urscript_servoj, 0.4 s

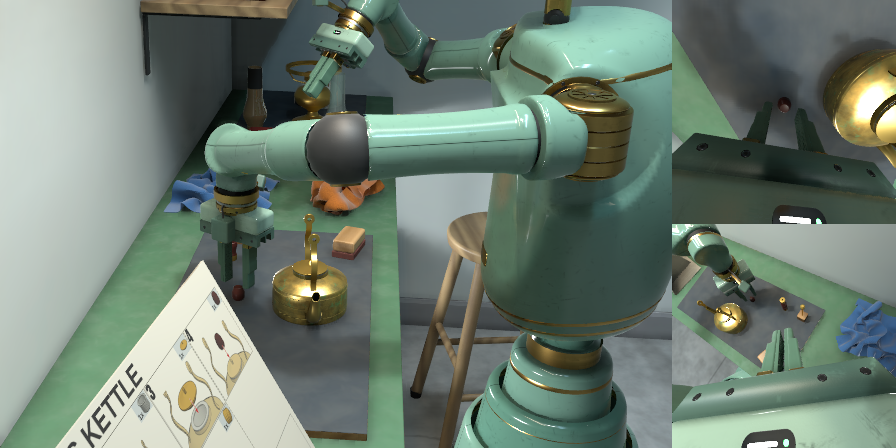R joints 67 58 -32 133 -131 102 -9, 461 -191 293, 49 45 -75, 67 -74 -1, 4. L joints 99 16 -108 75 -111 86 -85, 555 82 53, 0 0 -100, -88 48 0, 33. Torso joints 284. Base. Camera 360 1313 681, 3 -92 -39, -100 -5 4
servoj([1.1772, 1.0071, -0.5547, 2.3168, -2.2826, 1.7821, -0.1654]) # right
rq_move(246) # right
servoj([1.7202, 0.2829, -1.8842, 1.3132, -1.9365, 1.4935, -1.4784]) # left
rq_move(178) # left
set_torso([0.284])
set_base([0.000, 0.000, 0.0000])

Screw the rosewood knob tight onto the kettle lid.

rq_move(239) # right
servoj([1.6809, 0.2707, -1.8920, 1.2893, -1.9500, 1.4583, -1.4671]) # left
